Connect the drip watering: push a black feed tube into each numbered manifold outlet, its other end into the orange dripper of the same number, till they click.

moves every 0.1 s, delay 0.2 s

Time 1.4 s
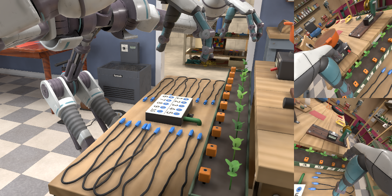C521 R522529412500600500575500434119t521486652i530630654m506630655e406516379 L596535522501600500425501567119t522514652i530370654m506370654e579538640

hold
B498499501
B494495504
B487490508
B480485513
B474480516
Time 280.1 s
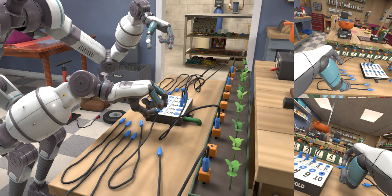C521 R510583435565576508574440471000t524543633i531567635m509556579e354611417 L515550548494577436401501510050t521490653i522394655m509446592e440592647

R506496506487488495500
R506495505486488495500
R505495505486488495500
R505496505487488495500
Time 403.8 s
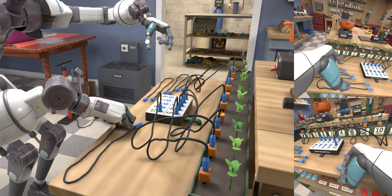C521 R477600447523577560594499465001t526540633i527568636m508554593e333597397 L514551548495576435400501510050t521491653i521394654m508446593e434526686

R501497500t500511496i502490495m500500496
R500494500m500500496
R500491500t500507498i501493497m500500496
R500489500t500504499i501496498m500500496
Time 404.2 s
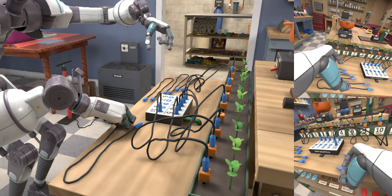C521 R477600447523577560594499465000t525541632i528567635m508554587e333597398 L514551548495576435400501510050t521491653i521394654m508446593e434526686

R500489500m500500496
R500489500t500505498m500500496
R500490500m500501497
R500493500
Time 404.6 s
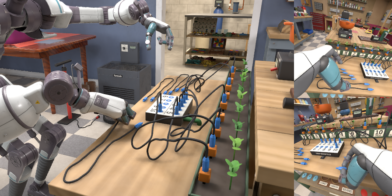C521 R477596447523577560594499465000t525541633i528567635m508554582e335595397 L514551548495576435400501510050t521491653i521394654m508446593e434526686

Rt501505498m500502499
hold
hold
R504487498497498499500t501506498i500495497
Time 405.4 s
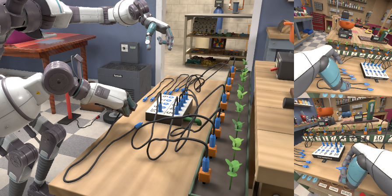C521 R479587446524579556594495467000t525541633i527568635m508556579e339592394 L514551548495576436400501510050t521491653i521394654m508446593e434526686

R520472492485491494500
R521475492485492493500t501509497i501492496
R522479493485492493500t501508497i501493496
R522483493486492494500t502509496i502492495
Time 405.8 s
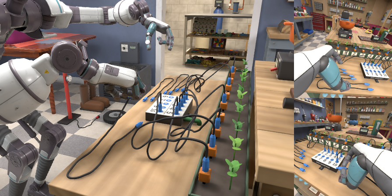C521 R487574443524588542597482482000t525541633i527567636m508556579e351584390 L514551548495576436400501510050t521491653i521394654m508446593e434526686

R522486493486491494500t502511496i502490495
R522488492485491493500t502512495i502489494
R521491493485492493500t502513494i502488493
R521492493485492493500t502514493i503486492
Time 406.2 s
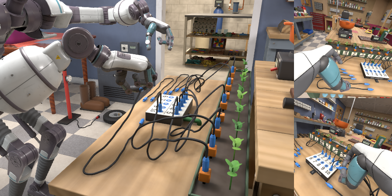C521 R497567439528593526596471500000t525541633i528567636m508556579e361578389 L514551548495576436400501510050t521491653i521394654m508446593e434526686

R522494494485491493500
R521495494486491494500
R520497494486492494500
R520496494485492493500
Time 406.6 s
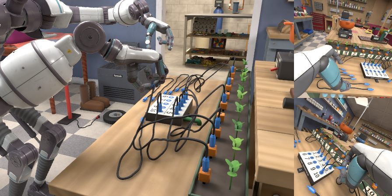C521 R506563435535593509591464519000t525542633i527567636m508556579e369574389 L514551548495576436400501510050t521491653i521394654m508446593e434526686

R520497495485491493500
R521497494485491493500
R520499495485492494500
R520498495485492494500
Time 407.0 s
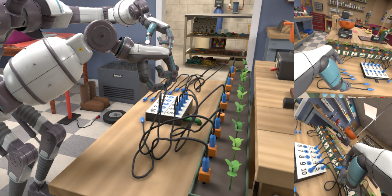C521 R516562432543590493584463539000t525542633i527567636m508556579e374571390 L514551548495576436400501510050t521491653i521394654m508446593e434526686

R521498494486491493500t501513494i502488493
R521499493486491493500t501511495i502490494
R521501493485492494500t501512494i502489493
R522501494485492494500i502489494
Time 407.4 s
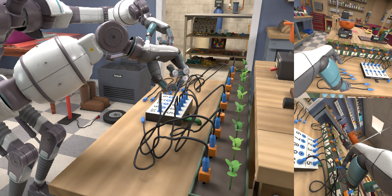C521 R525561429553583481574466557000t525542633i527567636m508556579e379568390 L514551548495576436400501510050t521491653i521394654m508446593e434526686

R523501494485491493500t501507497i501493497m500500499
R525503492485491493500i501493496
R527504490486491494500
R530508489486492494500i501494496e515491505
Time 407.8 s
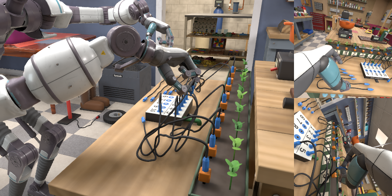C521 R535561426563572471563474573000t526542633i527567636m508556578e384565392 L514551548495576436400501510050t521491653i521394654m508446593e434526686

R532511488486492494500m500500501
R529514488491495496500t501508496i502492496
R524514489t501510496i502491495
R513509493t499511495i502488494
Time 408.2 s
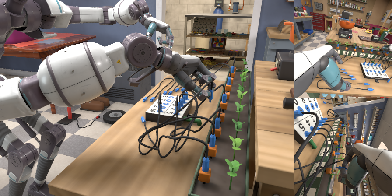C521 R548563420573559466551486585000t526542633i527568636m508556578e391561394 L514551548495576436400501510050t521491653i521394654m508446593e434526686

R504503498i502489494
Rt500509496i502490495
Rt500508497i501492496
hold
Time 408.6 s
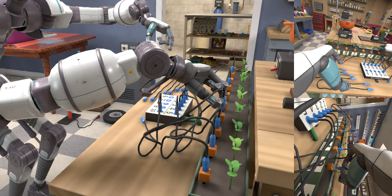C521 R555567417574557465550487586000t525542633i527567636m508556579e395561397 L514551548494576436400501510050t521491653i521394654m508446593e434526686

hold
R500502501499500502500
R500504502499500503500
R500505502500499504500
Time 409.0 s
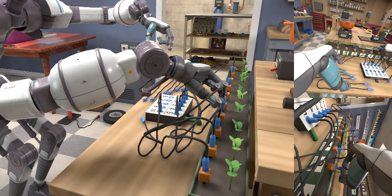C521 R555567418574557465550487586000t524542634i527567636m508556579e395561397 L514551548494576435400501510050t521491653i521394654m508446593e434526686

R500505502500499504500
hold
hold
hold
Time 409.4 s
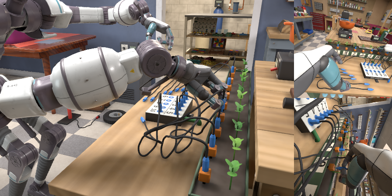C521 R555569418572560466549490586000t524542634i527567636m508556579e396560397 L514551548495576436400501510050t521491653i521394654m508446593e434526686

R499501500500500501500
R499503500
R500504500
R500504500
R500503500
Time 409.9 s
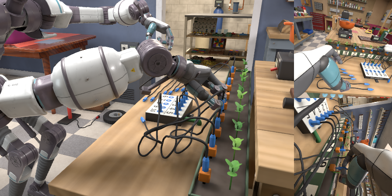C521 R554570418571561466550491586000t524542634i527567636m508556579e396560397 L514551548495576435400501510050t521491653i521394654m508446593e434526686

R500503500
R500503500
Rt501509496i502490495
Rt501511495i502489494
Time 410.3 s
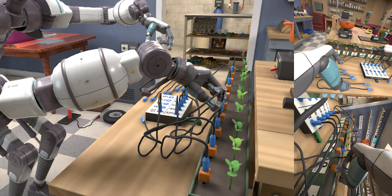C521 R554571418571561466550491586000t524542634i527568636m508556579e396561398 L514551548495576435400501510050t521491653i521394654m508446593e434526686

Rt502512495i503488493
Rt502515493i503485491
Rt503522489i503479486
R500503499t504522488i502478485
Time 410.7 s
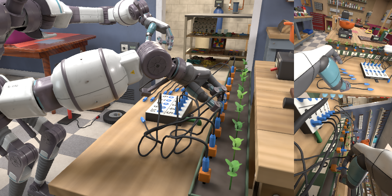C521 R554571419571561466550491586000t524542634i528568637m508556579e396561398 L514551548495576435400501510050t521491653i521394654m508446593e434526686

R500503499501499500500t504522488
R501504499
R501505499502500499500
R500507499503501498500
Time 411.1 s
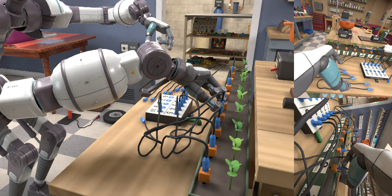C521 R554571418571562466549490587000t523543633i528568637m508556579e396561398 L514551548495576435400501510050t521491653i521394654m508446593e434526686

hold
R501506499501500500500
hold
hold
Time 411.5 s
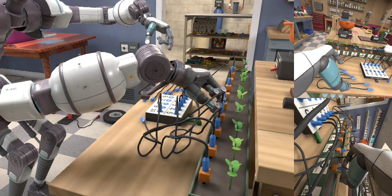C521 R554572418572561468549487586000t522543633i527568637m508556579e395562398 L514551548495576435400501510050t521491653i521394654m508446593e434526686

R501508499502500499500t505525486i506474481
R501510499503500498500t506529482i507471477
R501512499504500498500t506530481i507470476
R501512499504500498500
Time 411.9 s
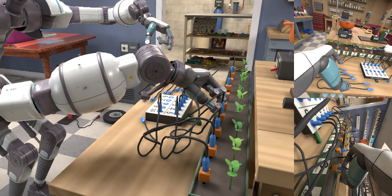C521 R554572418573561469549485586000t522543633i527568637m508556579e395563398 L514551548495576435400501510050t521491653i521394654m508446593e434526686

R501514499504500498500
R501515499504500498500
R501516499504500498500
R502517499504500499500
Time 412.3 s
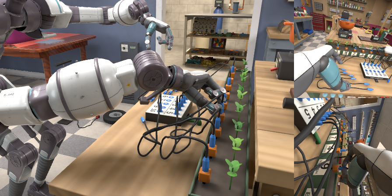C521 R554573418575560472548478585000t521543633i527568638m508556579e393566398 L514551548495576435400501510050t521491653i521394654m508446593e434526686

R502517500503500500500
hold
hold
hold
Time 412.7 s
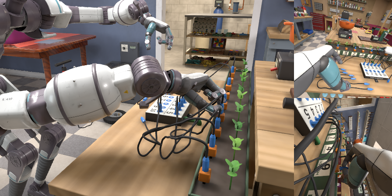C521 R554574418577559476547473584000t519544632i527569638m508556579e392568399 L513551548495576435400501510050t521491653i521394654m508446593e434526686

hold
R503512501501500500500
R503513501
R503514502501500500500
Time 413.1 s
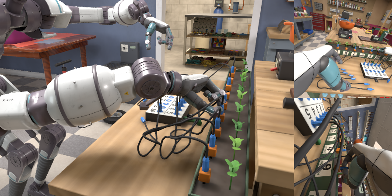C521 R554574418577559476548473584000t518544632i527569638m508556579e392569399 L514551548495576435400501510050t521491653i521394654m508446593e434526686

R503515502
R503516501
R503516501
hold
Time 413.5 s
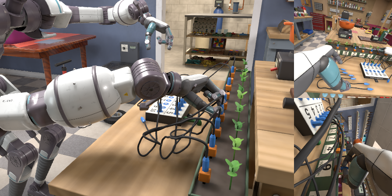C521 R554574418577559476548471583000t518544632i527569638m508556579e392569399 L513551548495576435400501510050t521491653i521394654m508446593e434526686

hold
R501508500t510526485i506472478m500500501
R500502499t508512493i503488488m500499506
R500500499501499500500t506495501i499507496m500500507
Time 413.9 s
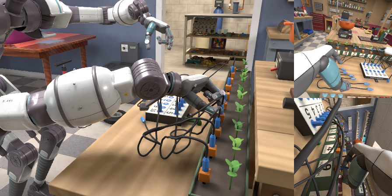C521 R554575418577558476547471583000t518544632i527569638m508556579e392569399 L513551548495576435400501510050t521491653i521394654m508446593e434526686

R499499499t505489501i498515498m500498510
R497497500t504487502i497515499m500499509
R495494501t502491501i498513500
R492493503t501497500i499508500
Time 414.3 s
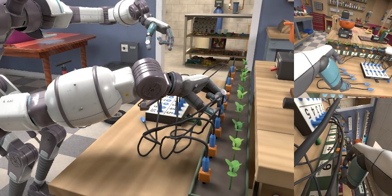C521 R554575418577559477547471584004t523540633i527575634m508555587e391569399 L514551548494576435400501510050t521491653i521394654m508446593e434526686

R489490504
R483484506i499501500e487493488
R477480508501501501500t500501500
R470480510506503503500i500497500
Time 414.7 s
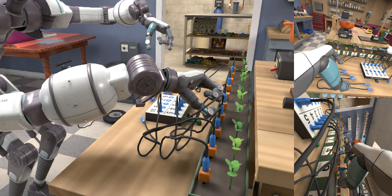C521 R550571419577559477547471583019t525532633i525588635m508554593e389569396 L514551548494576435400501510050t521491653i521394654m508446593e434526686

R465485512511506506500i500496501
R466492512513507508500i500496501
R470498512514507509500t499500500
R474501511515508509500
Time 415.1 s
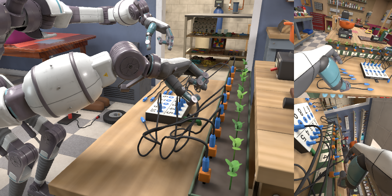C521 R538564423574564478552466578017t525533633i525586635m508554593e380567391 L514551548494576435400501510050t521491653i521394654m508446593e434526686

R476501510515508509500
R477500509515508509500
R477501508515508509500
R478501508515508509500
